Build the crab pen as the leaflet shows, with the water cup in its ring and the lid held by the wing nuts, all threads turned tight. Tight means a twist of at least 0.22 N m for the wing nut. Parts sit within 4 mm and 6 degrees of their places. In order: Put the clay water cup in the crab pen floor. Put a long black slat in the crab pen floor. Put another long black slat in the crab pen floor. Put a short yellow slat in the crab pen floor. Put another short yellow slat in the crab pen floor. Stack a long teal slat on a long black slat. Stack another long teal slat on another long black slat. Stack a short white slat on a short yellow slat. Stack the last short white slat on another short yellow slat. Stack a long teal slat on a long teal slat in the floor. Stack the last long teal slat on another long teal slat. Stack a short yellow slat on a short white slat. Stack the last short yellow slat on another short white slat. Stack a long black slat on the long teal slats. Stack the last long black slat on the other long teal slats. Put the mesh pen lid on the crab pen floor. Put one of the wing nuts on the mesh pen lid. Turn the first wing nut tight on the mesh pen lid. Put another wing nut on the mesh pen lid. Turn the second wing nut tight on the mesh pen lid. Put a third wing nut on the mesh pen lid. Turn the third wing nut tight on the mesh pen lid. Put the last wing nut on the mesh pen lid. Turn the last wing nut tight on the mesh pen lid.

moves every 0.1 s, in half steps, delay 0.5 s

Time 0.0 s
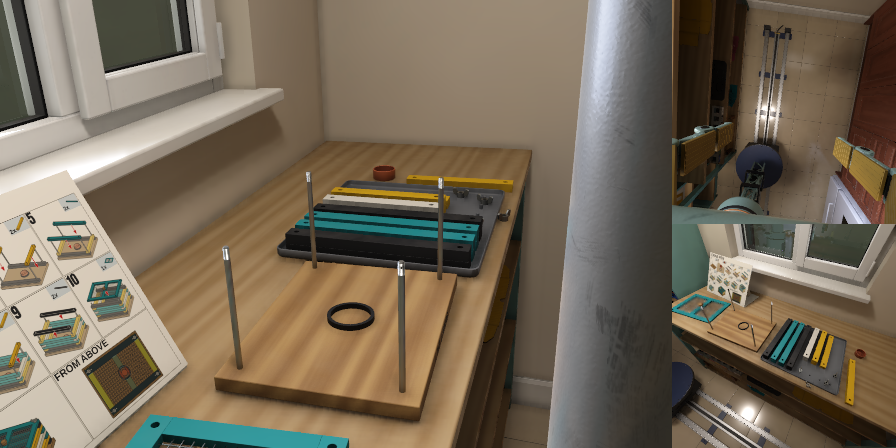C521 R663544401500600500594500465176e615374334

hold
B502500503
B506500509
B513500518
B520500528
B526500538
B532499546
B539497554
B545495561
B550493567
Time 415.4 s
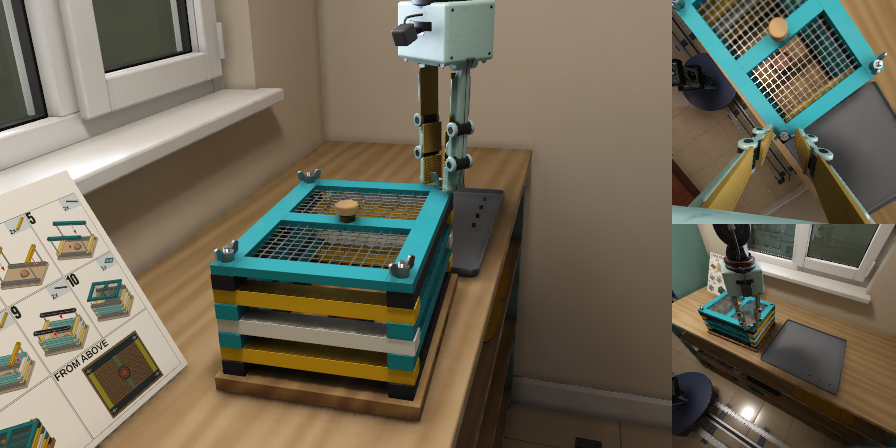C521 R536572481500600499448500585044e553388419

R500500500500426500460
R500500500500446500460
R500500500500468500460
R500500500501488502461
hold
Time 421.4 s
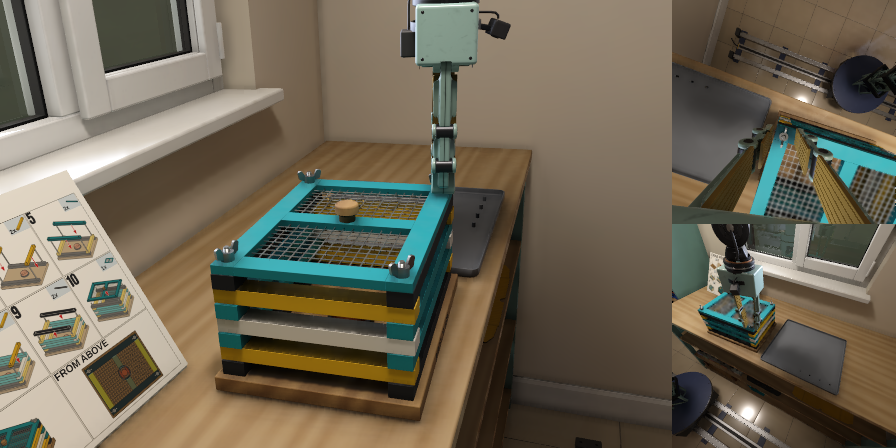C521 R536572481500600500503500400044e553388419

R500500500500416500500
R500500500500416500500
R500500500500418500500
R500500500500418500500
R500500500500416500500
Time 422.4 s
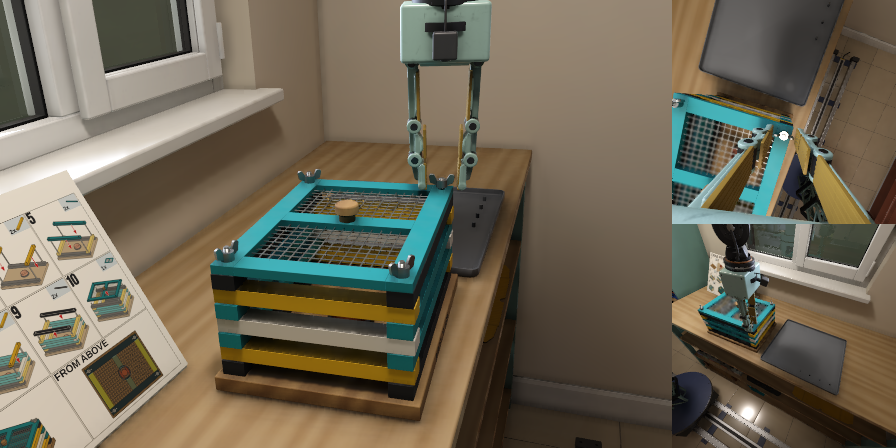C521 R536572480500600500600500494044e553388419

R500500500500416500500
R500500500500416500500
R500500500500416500500
R500500500500416500500
R500500500500416500500
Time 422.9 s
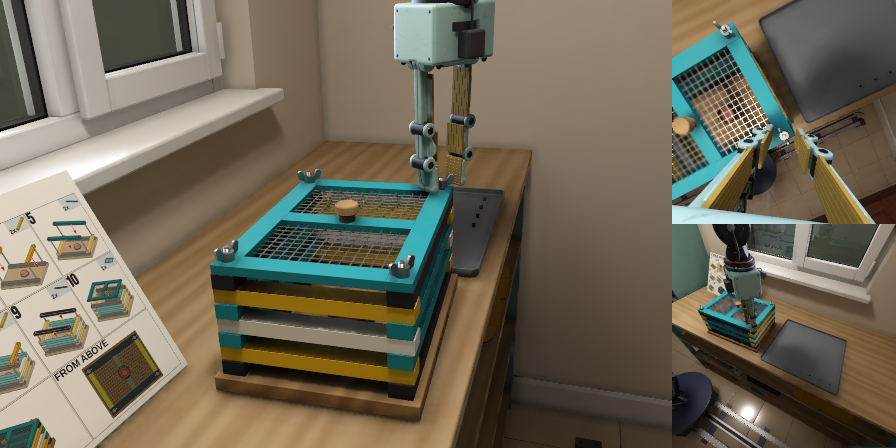C521 R536572480500600500570500571044e553388419

R500500500500416500500
R500498500500416500500
R500500500500418500500
R500500500500418500500
R500500500500416500500
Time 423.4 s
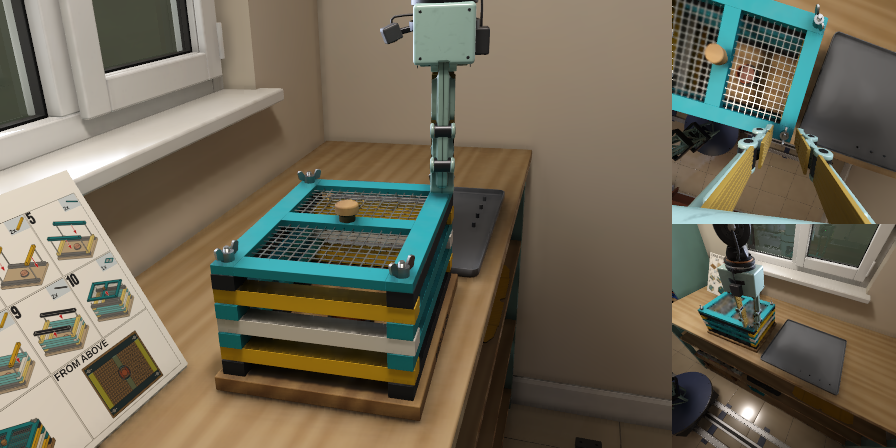C521 R535572481500600500507500600044e553388419

R500500500500416500500
R500500500500416500500
R500500500500416500500
R500500500500416500500
R500500500500428500460
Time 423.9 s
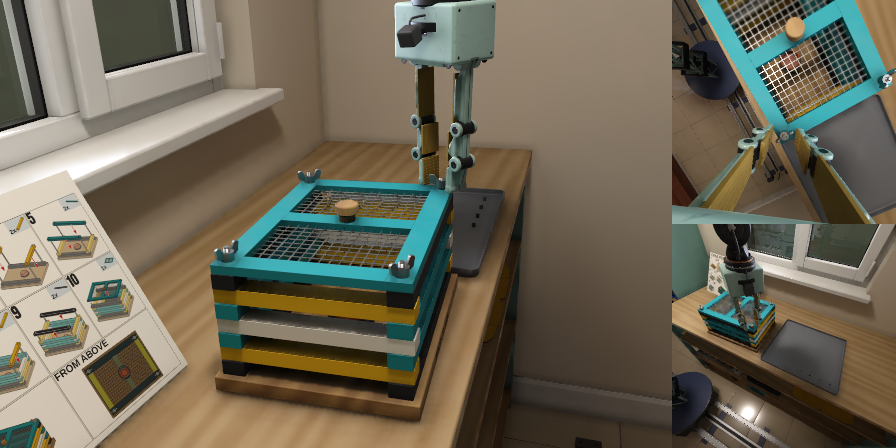C521 R536572481500600500436501577044e553388419

R500500500500446500460
R500500500500468500460
R502500499500486500463
hold
hold
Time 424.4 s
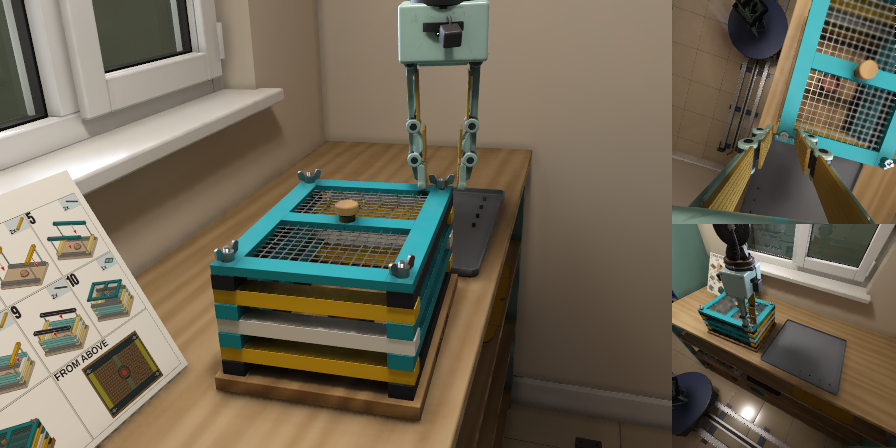C521 R536572480501600500400501510044e553388419

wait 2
R500500500500536500500
R500500500500570500500
R500500500500582500500
R502500499500582500500
R502500499500582500500
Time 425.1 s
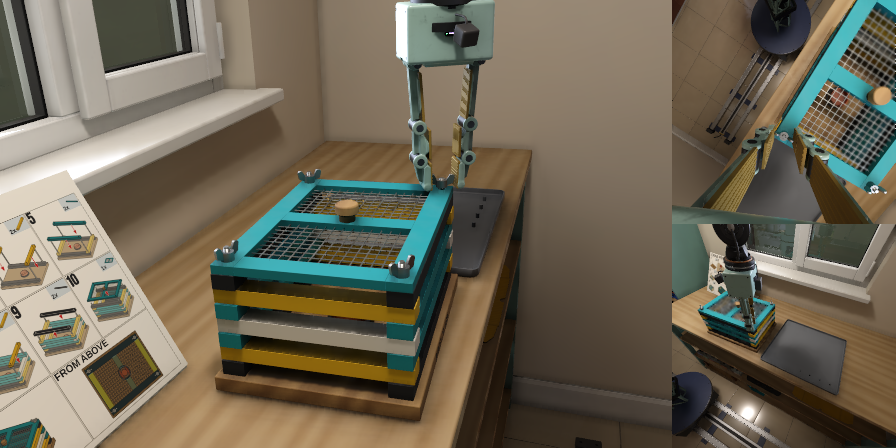C521 R535572480500600500401501489035e553388419

R502500499500582500500
R502500499500582500500
R502500499500584500500
R502500499500584500500
R502500499500582500500
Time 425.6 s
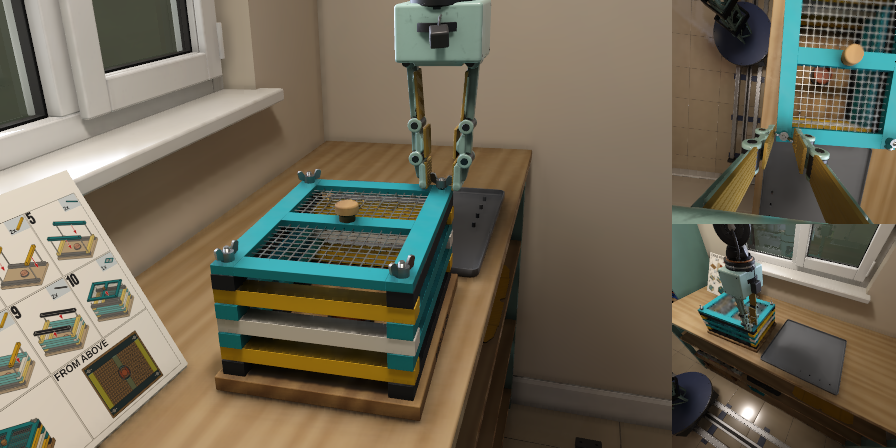C521 R535572480501600500409501543035e553388419

R502500499500582500500
R502500499500582500500
R502500499500582500500
R502500499500584500500
R502500499500584500500
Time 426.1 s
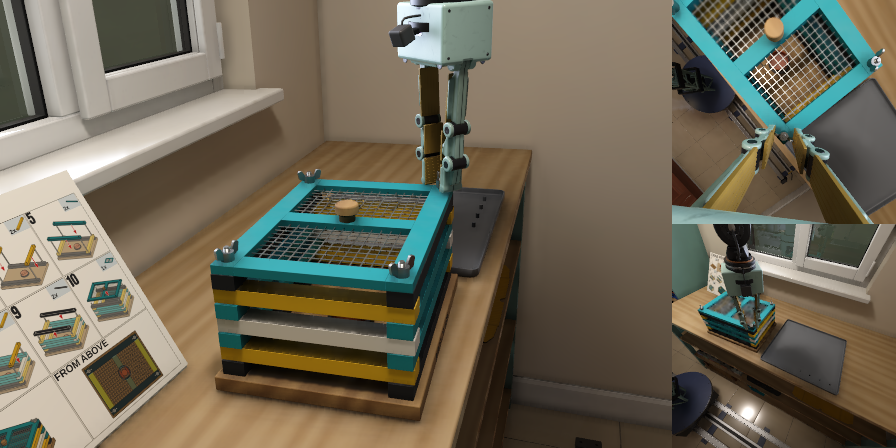C521 R535572481500600500464500593035e553388419

R502500499500582500500
R502500499500582500500
R502500499500582500500
R502500499500582500500
R502500499500584500500
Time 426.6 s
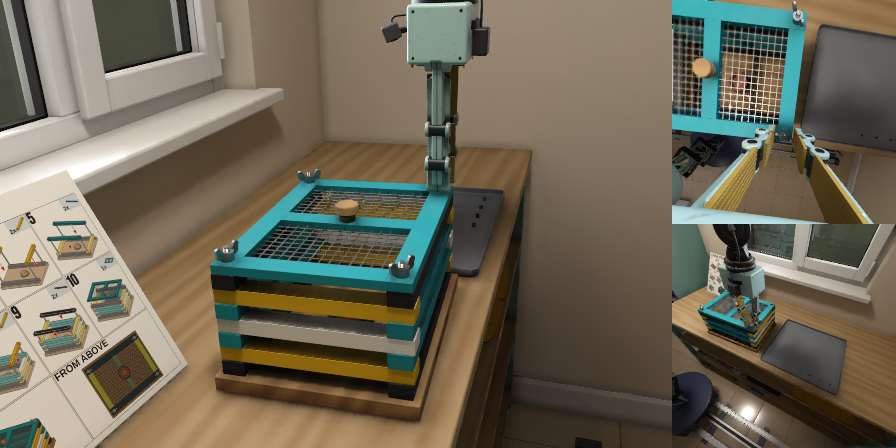C521 R535572481500600500546501589035e553388419

R501500497499584498500
R501500497499582498500
R501500497500582500500
R502500499500582500500
R502500499498582501500
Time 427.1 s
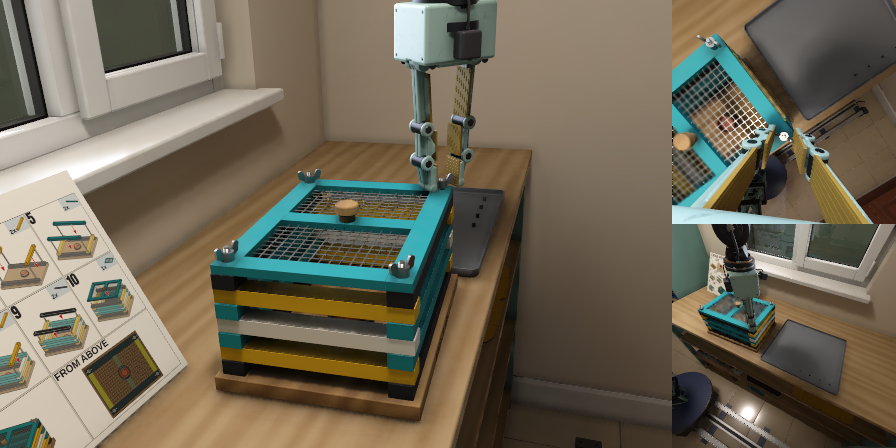C521 R535572481499600500592500540035e553388419

R502500499498582501500
R501500497500584500500
R501500497502582499500
R501500497500582500500
R499500498498582501500
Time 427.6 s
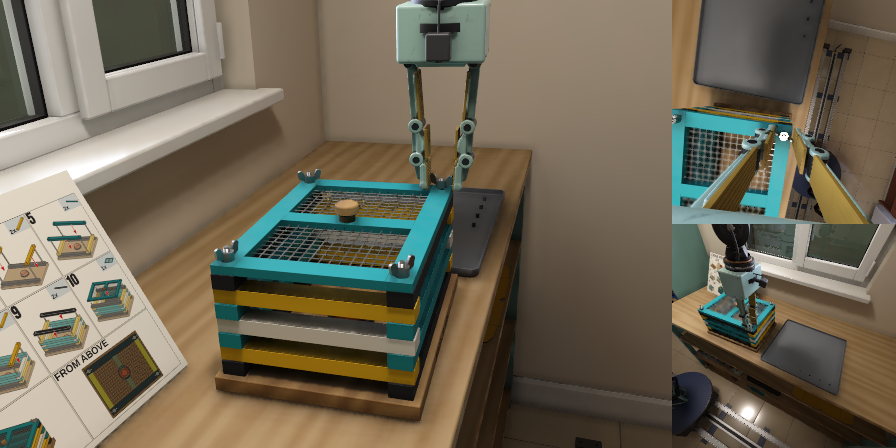C521 R535572481500600501594500465035e553388419

R500500500500582500500
R500500500500582500500
R500498500500582500500
R500498500500584500500
R500498500500584500500
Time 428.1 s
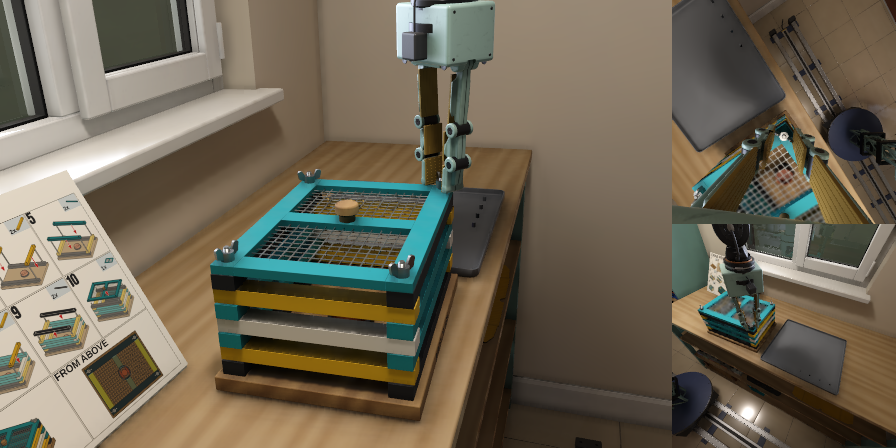C521 R536572481500600500543500410035e553388419

R500498500500582500500
R500498500501582502500
R500498500500582500500
R500498500500572500510
R500498500500514500509
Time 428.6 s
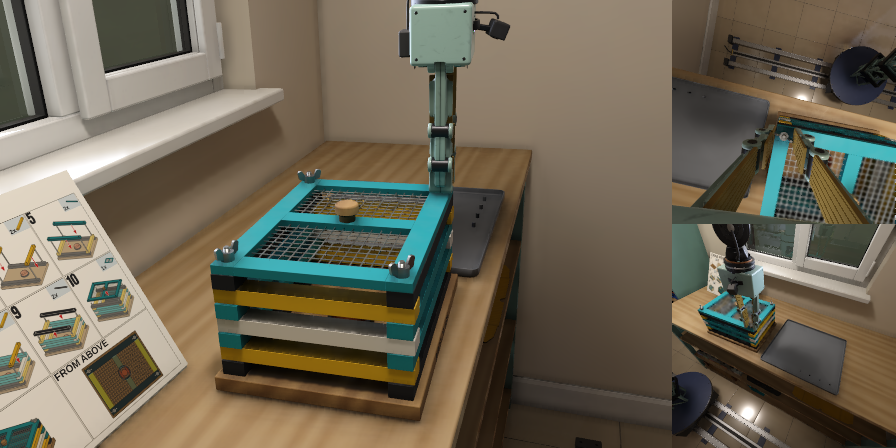C521 R536572481500600500469500405035e553388419

R500498500500452500500
R500500500500420500500
R500502500500414500500
R502500499500414500500
R500500500500416500500
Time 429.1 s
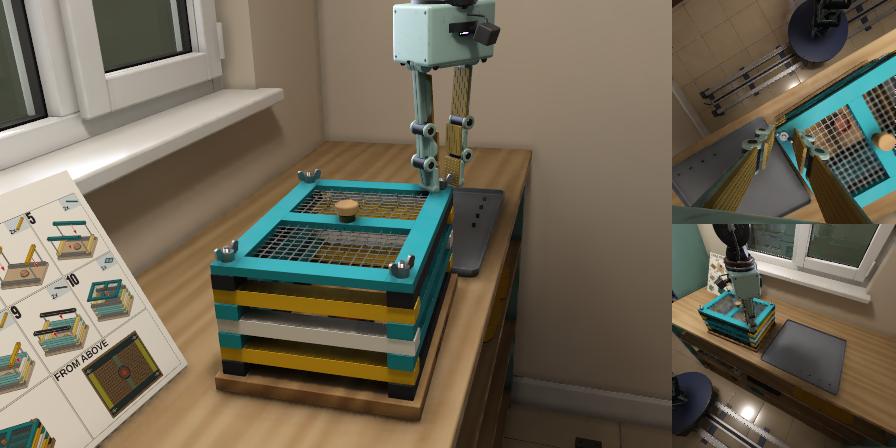C521 R535572481500600500412500453035e553388419

R500500500500416500500
R500500500500416500500
R500500500500416500500
R500500500500418500500
R500500500500418500500
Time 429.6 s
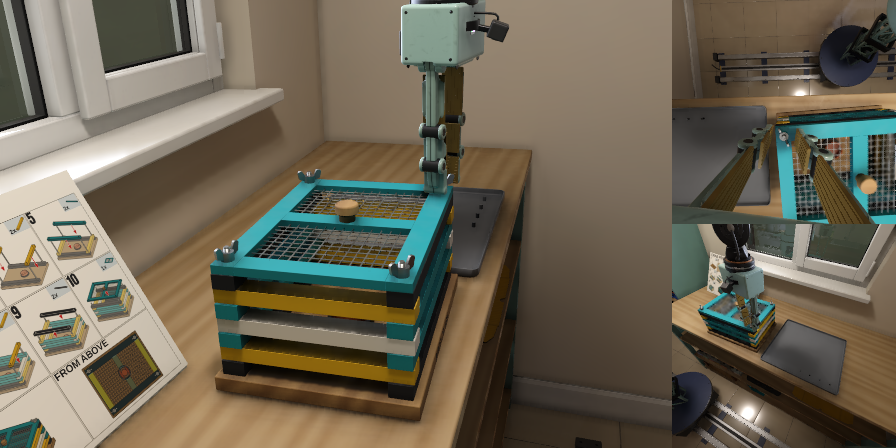C521 R536572480500600500458500409044e553388419

R500498500500416500500
R500500500500416500500
R500500500500416500500
R500500500500416500500
R500500500500416500500
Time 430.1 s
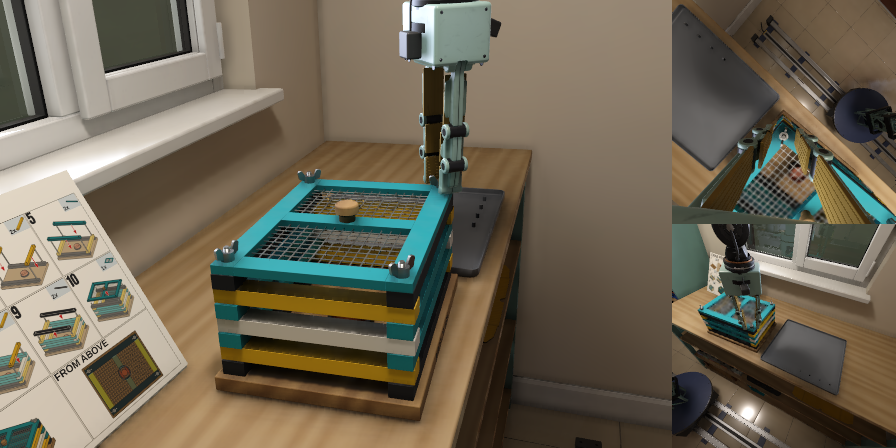C521 R536572481500600500541500409044e553388419

R500500500500416500500
R500500500500416500500
R500500500500416500500
R500500500500416500500
R500500500500416500500
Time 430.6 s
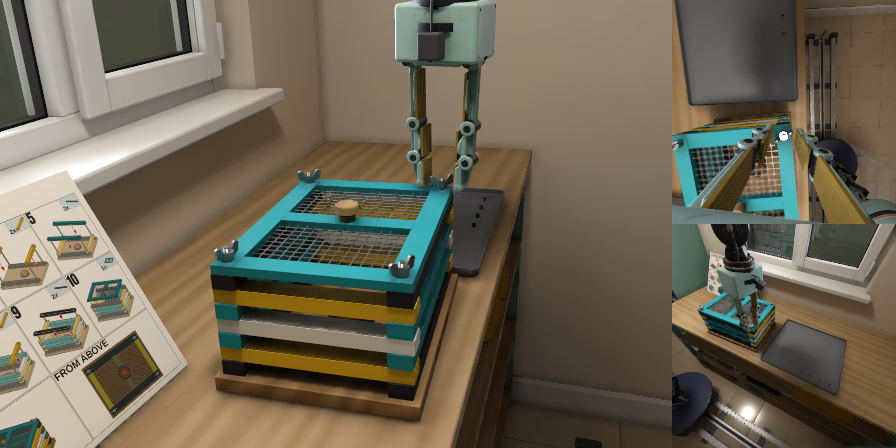C521 R536572481500600500593501464044e553388419

R500500500500416500500
R500500500502418499500
R500500500502418499500
R500498500500416500500
R500500500500416500500
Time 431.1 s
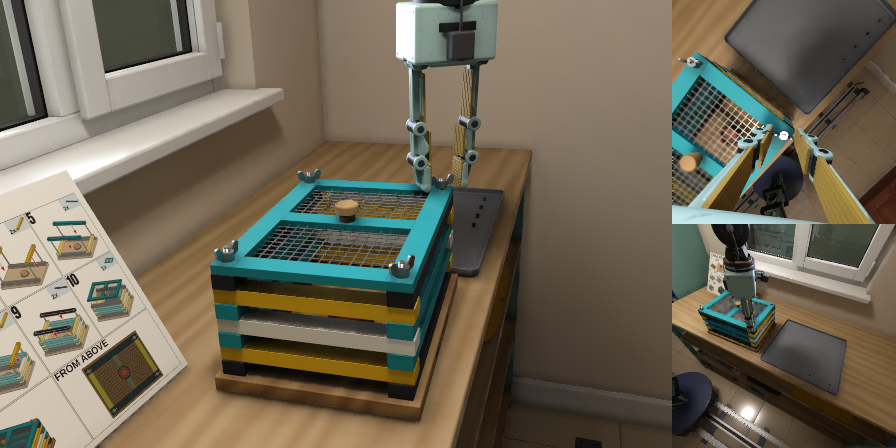C521 R536572480499600500592501540044e553388419

R500500500500416500500
R500500500500416500500
R500500500500416500500
R500500500500416500500
R500500500500416500500
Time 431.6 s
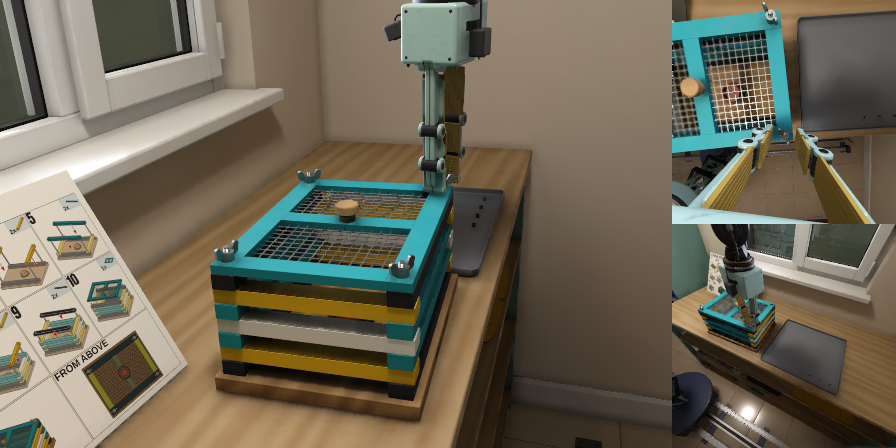C521 R536572481500600500538500593044e553388419

R500500500500416500500
R500500500500416500500
R500500500500416500500
R500500500500418500500
R500500500500416500500
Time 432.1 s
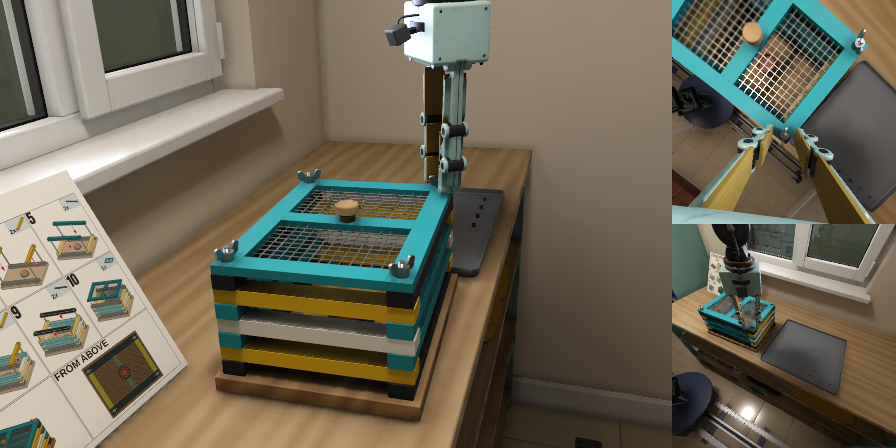C521 R536572480500600500469500595044e553388419

R500500500500416500500
R500500500500428500460
R500500500500446500460
R500500500500468500460
R500500500500486500461
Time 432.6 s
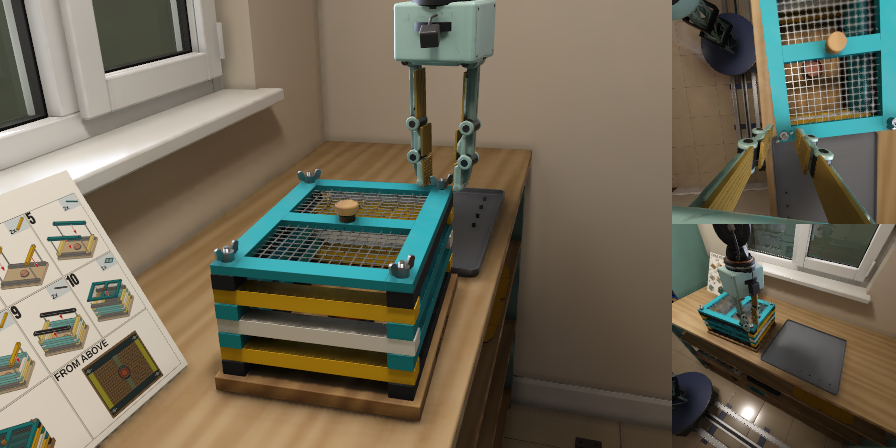C521 R536572480500600499408500539044e553388419

hold
hold
hold
hold
R502500499500536500500
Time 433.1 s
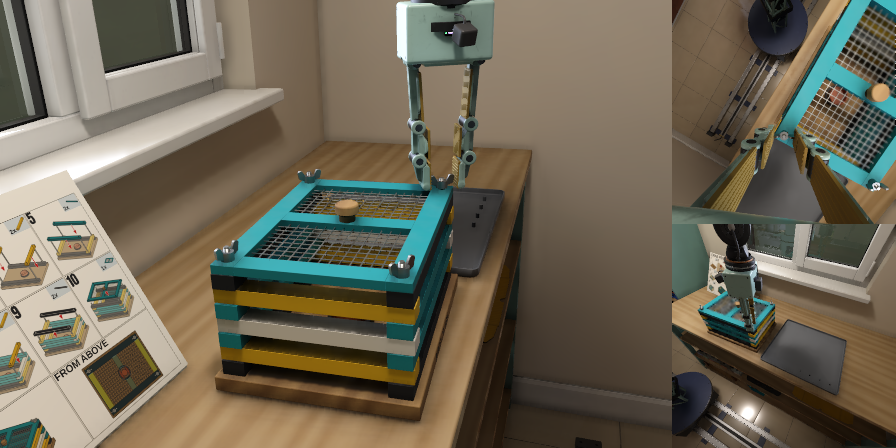C521 R535572481500600500400500490037e553388419

R502500499500570500500
R502500499500584500500
R502500499500584500500
R502500499500584500500
R502500499500584500500
R502500499500584500500
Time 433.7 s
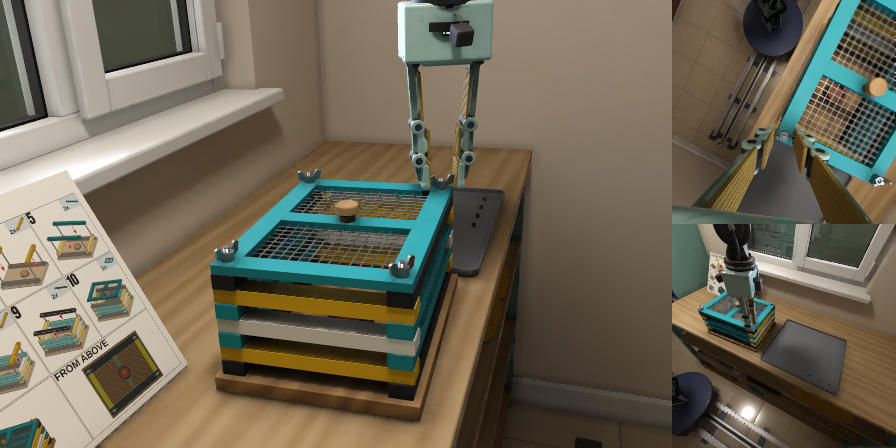C521 R535572481500600500400500505036e553388419

R502500499500584500500
R502500499500584500500
R502500499500586500500
R502500499500586500500
R502500499500584500500
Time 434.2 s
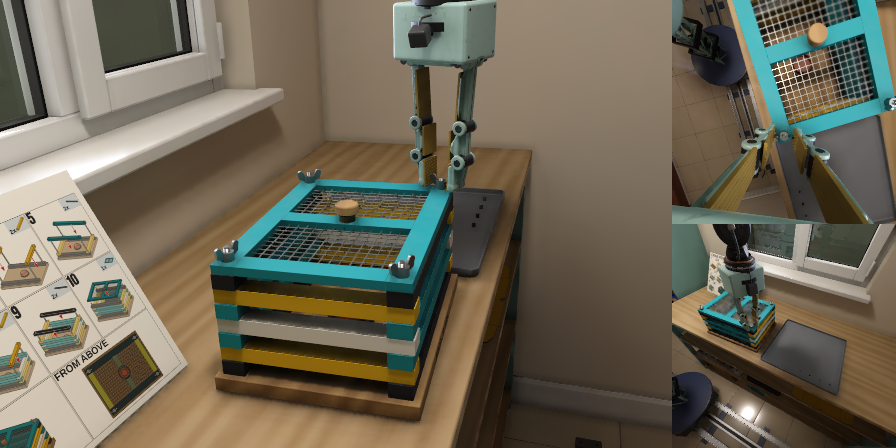C521 R535572481500600500437500578036e553388419

R502500499500584500500
R502500499500584500500
R502500499500584500500
R502500499500584500500
R502500499500584500500
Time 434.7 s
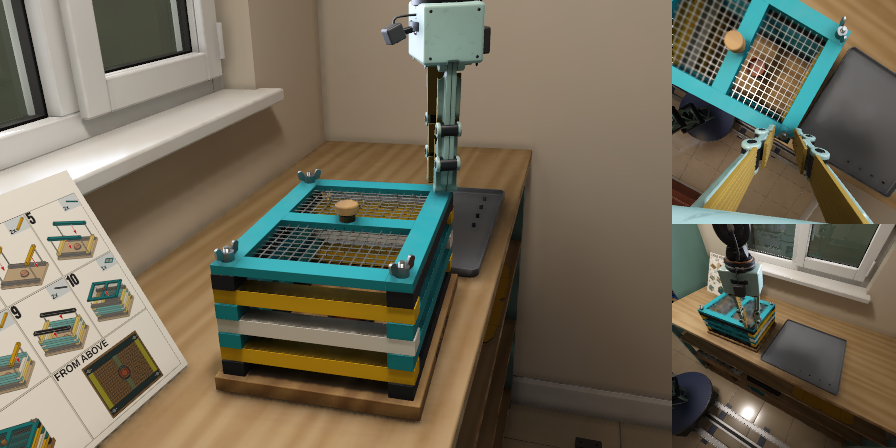C521 R535572481500600500501500600036e553388419

R502500499500584500500
R502500499500586500500
R502500499500586500500
R502500499500584500500
R502500499498584501500
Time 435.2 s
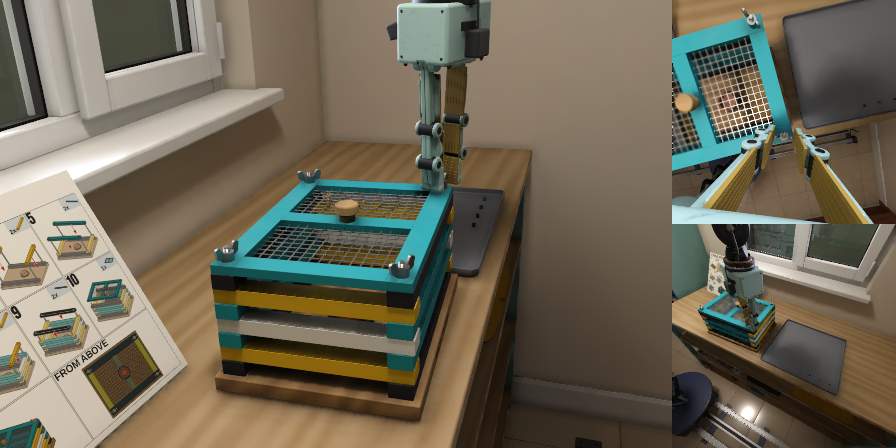C521 R535572481499600500575500566036e553388419

R502500499498584501500
R502500499500584500500
R501500497500584500500
R502500499500586500500
R502500499498586501500
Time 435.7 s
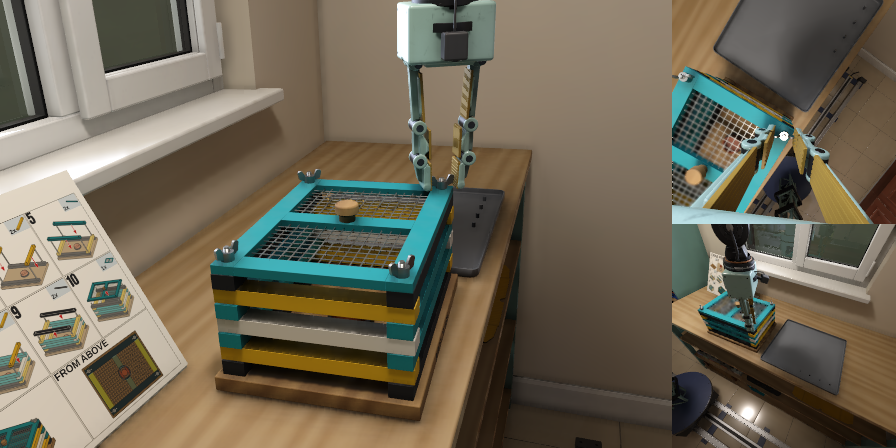C521 R535572481500600501600500495036e553388419

R502500499500584500500
R502500499500584500500
R500500500500584500500
R502500499500584500500
R500500500500584500500
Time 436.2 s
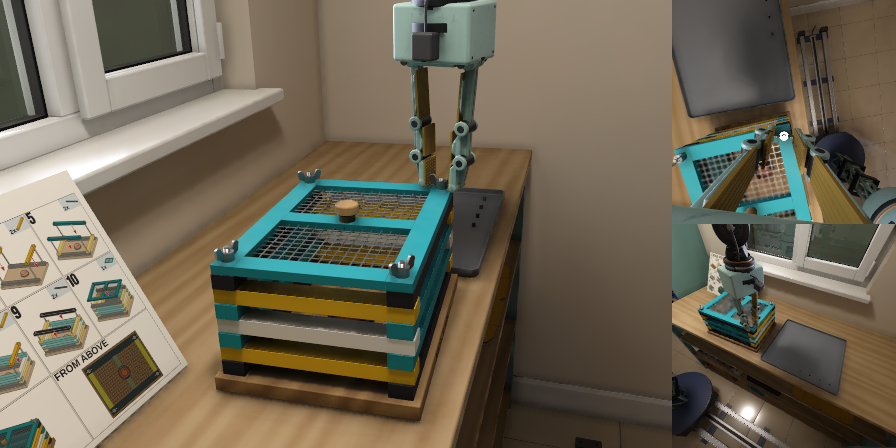C521 R535572481500600500574500433036e553388419

R502500499500584500500
R500500500500584500500
R500500500500582500500
R500500500500582500500
R500500500500582500500
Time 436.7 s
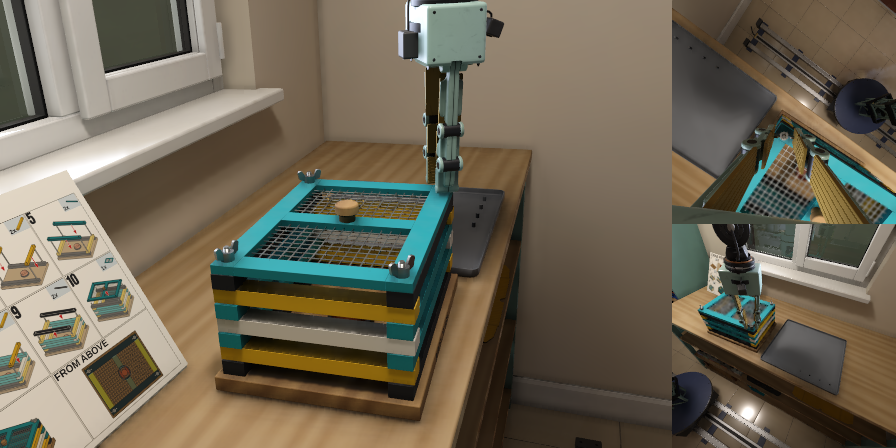C521 R535572481500600500507500400036e553388419

R502500499500582500500
R500500500500572500510
R500500500500514500508
R500500500500452500500
R500500500500420500500
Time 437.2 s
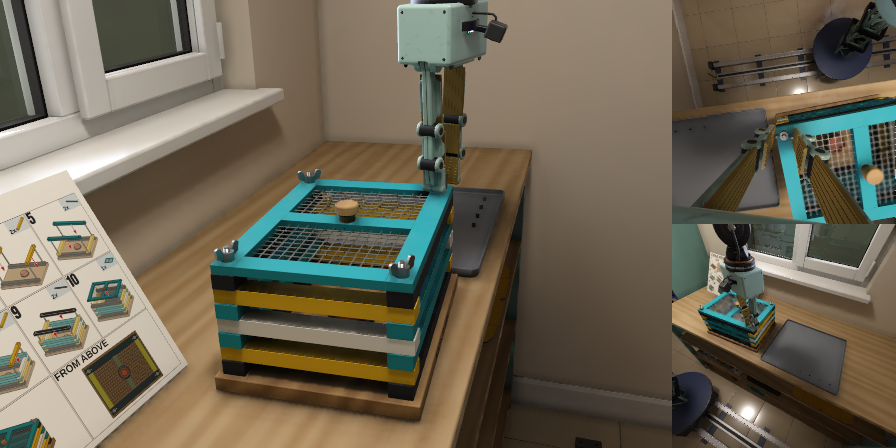C521 R535572481500600500430500429036e553388419

R500500500500414500500
R500500500500416500500
R500500500500416500500
R500500500500416500500
R500498500500416500500
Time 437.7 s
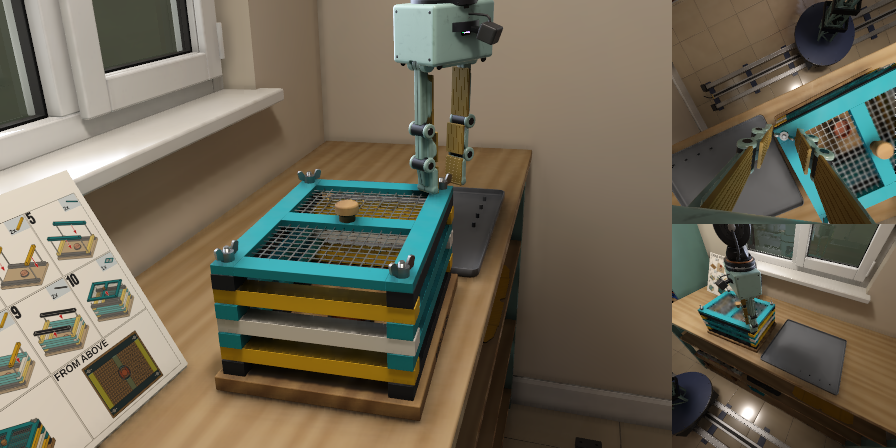C521 R536572481500600500432500427044e553388419

R500498500500416500500
R500500500500416500500
R500500500500416500500
R500500500500416500500
R500500500500416500500
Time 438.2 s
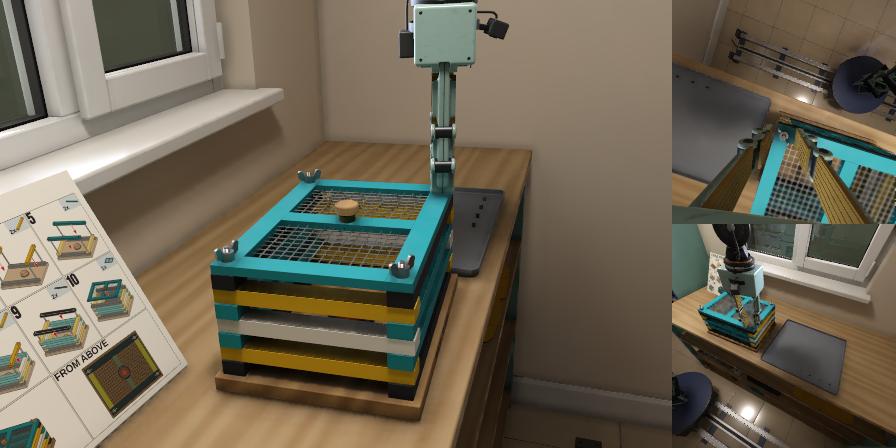C521 R535572481500600500503500400044e553388419

R500500500500416500500
R500500500500416500500
R500500500500416500500
R500500500500416500500
R500500500500418500500
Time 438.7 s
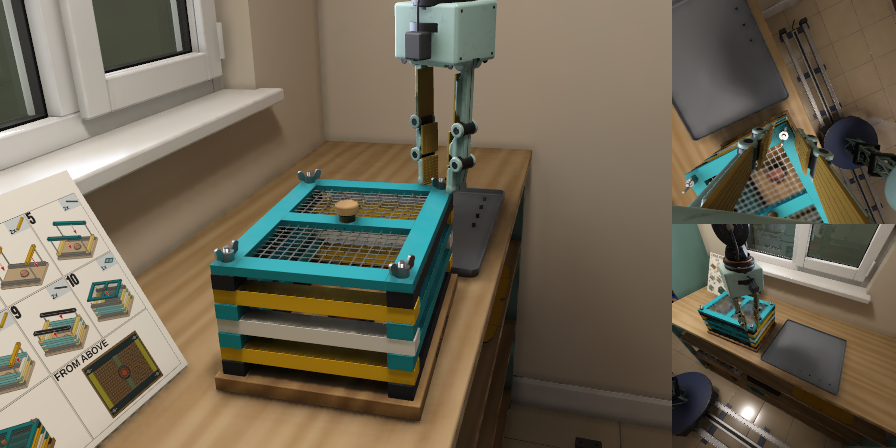C521 R535572481500600501573500431044e553388419

R502500499500418500500
R500500500499416498500
R500500500499416498500
R500500500500416500500
R500500500500416500500
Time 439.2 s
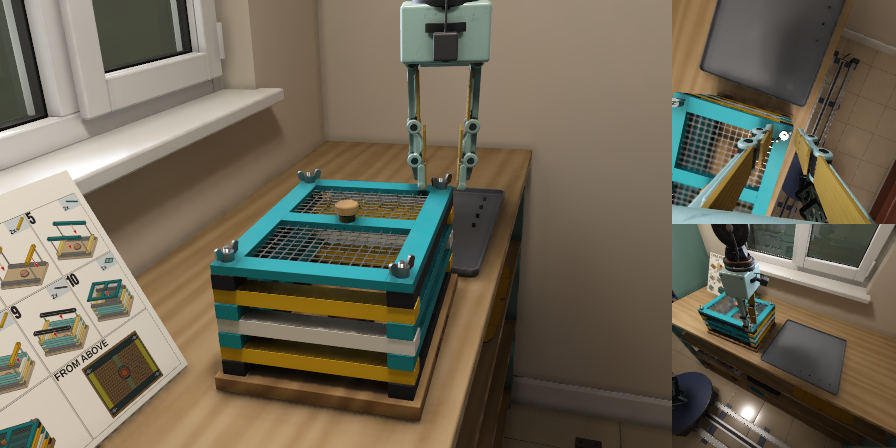C521 R535572481500600500600500494044e553388419

R500500500500416500500
R498500501500416500500
R500500500500416500500
R500500500500416500500
R500500500500416500500
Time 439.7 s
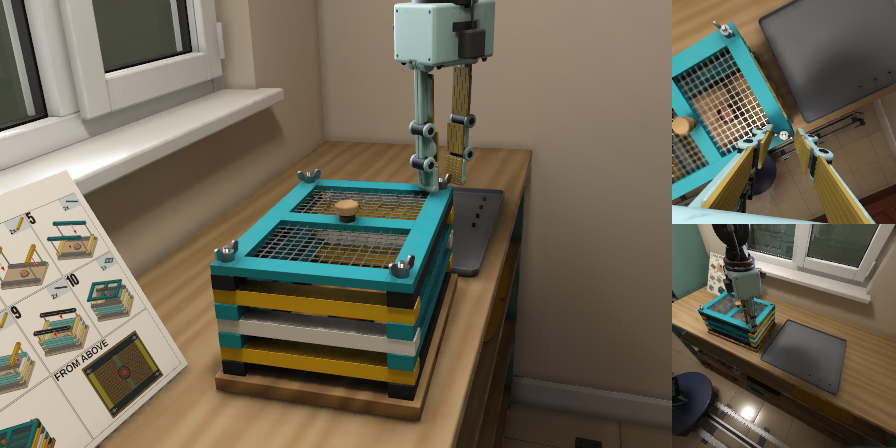C521 R536572480500600500575500566044e553388419

R500500500500416500500
R500500500500416500500
R500500500500418500500
R500500500500418500500
R500500500500416500500
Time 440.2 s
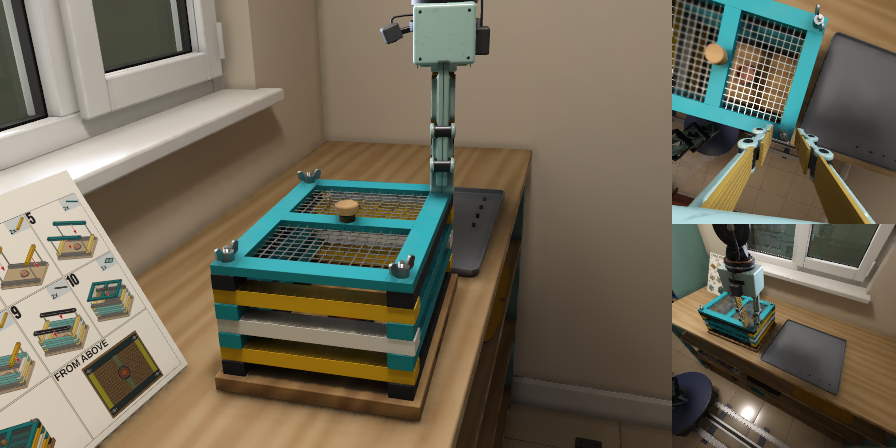C521 R535572480500600500507500600044e553388419

R500500500500416500500
R500498500500416500500
R500498500500416500500
R500500500500416500500
R500500500500428500460
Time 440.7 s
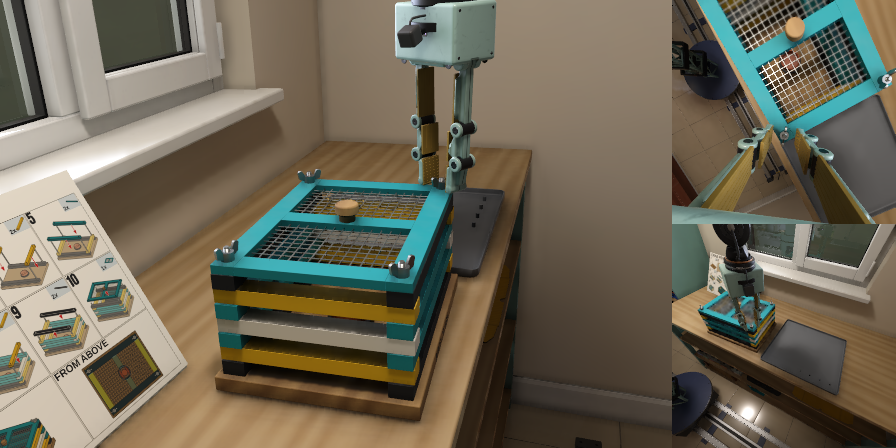C521 R535572481500600500436500576044e553388419

R500500500500446500460
R500500500500468500460
R500500500500486500460
hold
hold
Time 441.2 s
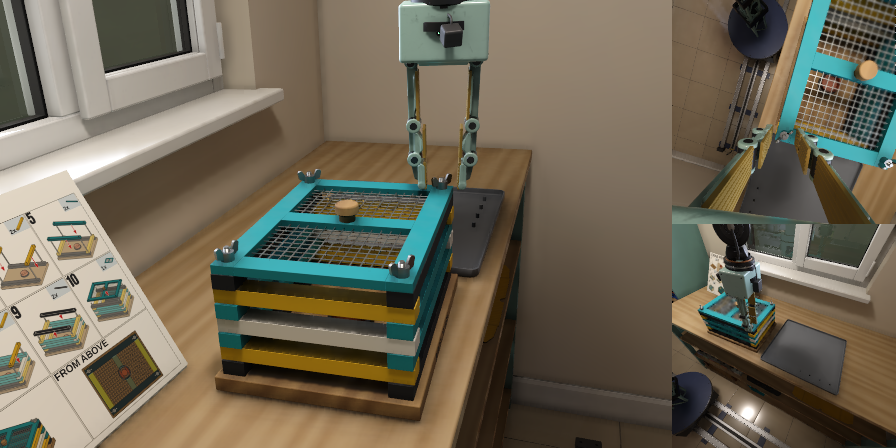C521 R536572481500600500400500509044e553388419

hold
hold
hold
R501500502500536500500
R501500502500570500500
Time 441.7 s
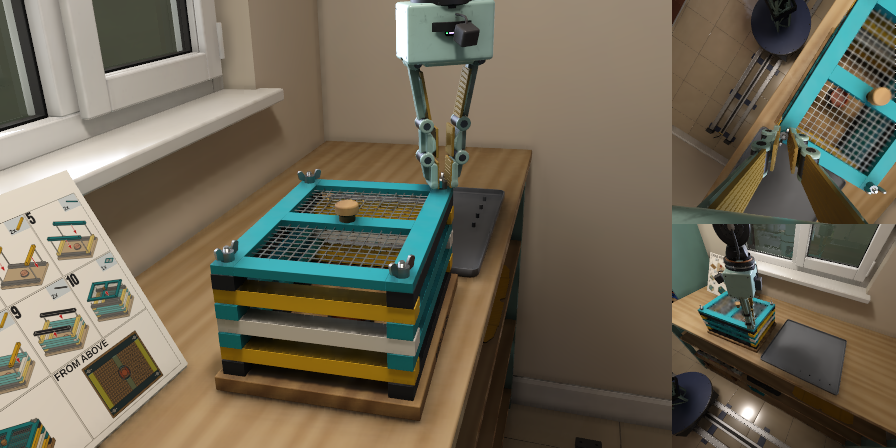C521 R535572480500600500401500489015e553388419

R500500500500582500500
R500500500500582500500
R502500499500584500500
R503500501500584500500
R503500501500582500500
R502500499500582500500
R502500499500582500500
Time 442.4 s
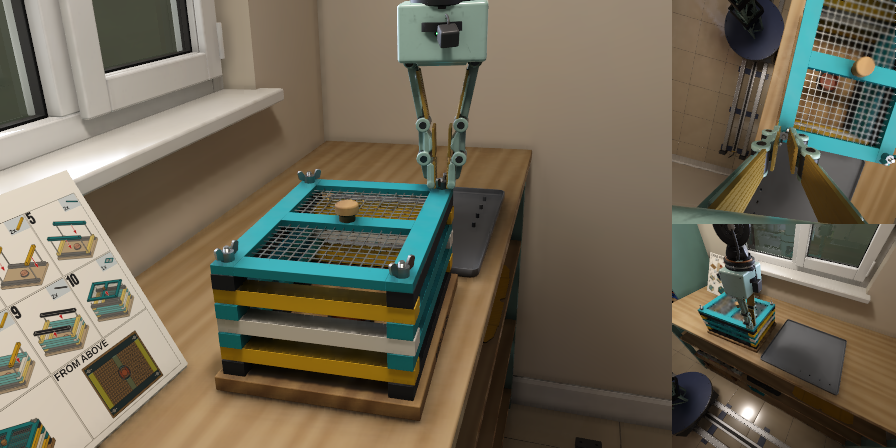C521 R535572480500600500406500535015e553388419

R502500499500582500500
R502500499500584500500
R502500499500584500500
R502500499500582500500
R502500499500582500500
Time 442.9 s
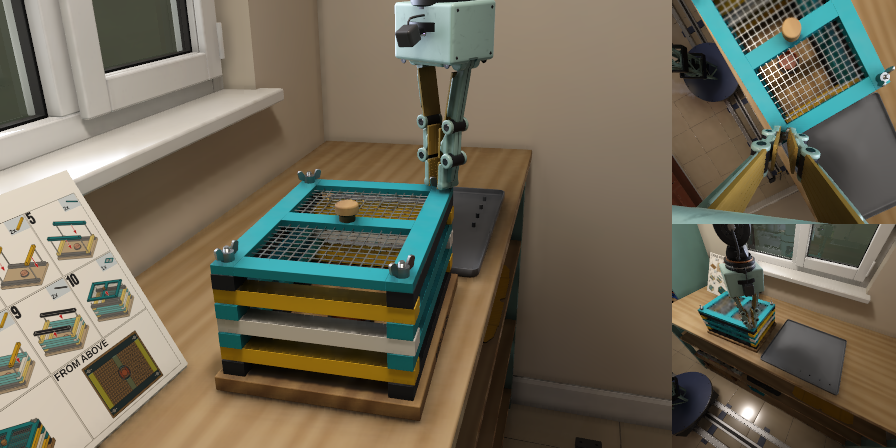C521 R535572481500600500457500590015e553388419

R502500499500582500500
R502500499500582500500
R502500499500584500500
R502500499500584500500
R502500499500582500500
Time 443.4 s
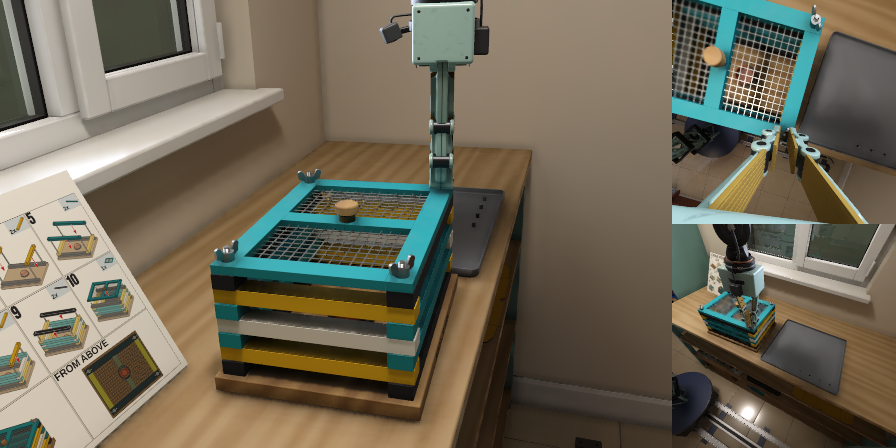C521 R535572481500600500524500597015e553388419

R501500497500582500500
R501500497500582500500
R501500497500582500500
R501500497500582500500
R501500497500584500500
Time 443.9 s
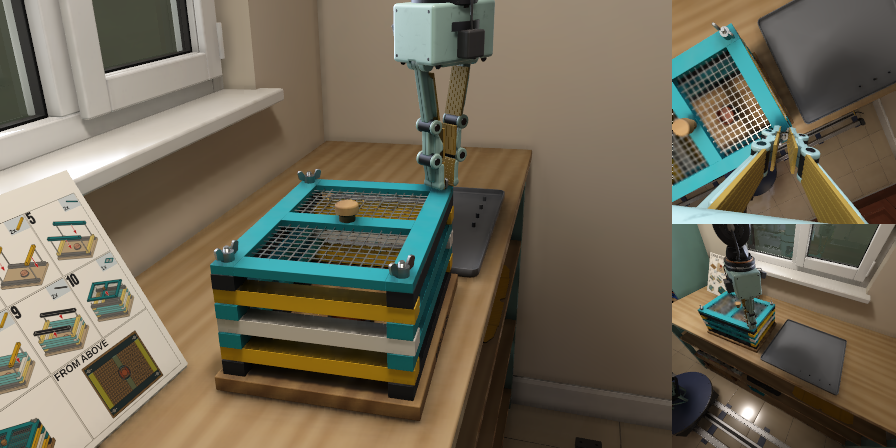C521 R535572481500600500585500553015e553388419

R501500497500584500500
R501500497500582500500
R501500497500582500500
R501500497500582500500
R499500498500582500500
